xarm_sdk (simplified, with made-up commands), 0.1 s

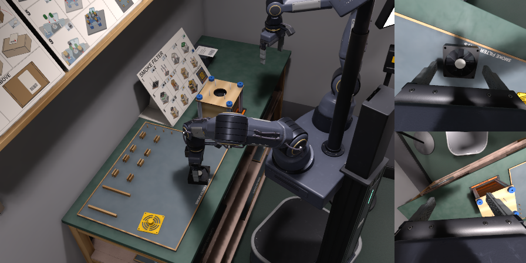R 362 -105 328, 0 0 -100, 0 100 0, 110. L 336 396 62, 0 0 -100, -56 83 0, 99. Base. Camera -480 1140 1345, 53 -49 -70, -72 -69 -7
right.set_servo_cartesian([361.7, -104.9, 327.7, -179.9, -0.1, 180.0])
right.set_gripper_position(850)
left.set_servo_cartesian([335.9, 395.8, 61.6, 179.9, -0.1, -146.0])
left.set_gripper_position(764)
base.move(0.0, 0.0, 0.0)

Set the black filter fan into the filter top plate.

left.set_servo_cartesian([335.9, 396.2, 52.8, 179.9, -0.1, -146.0])
left.set_gripper_position(741)
base.move(-0.1, 0.0, 0.0)
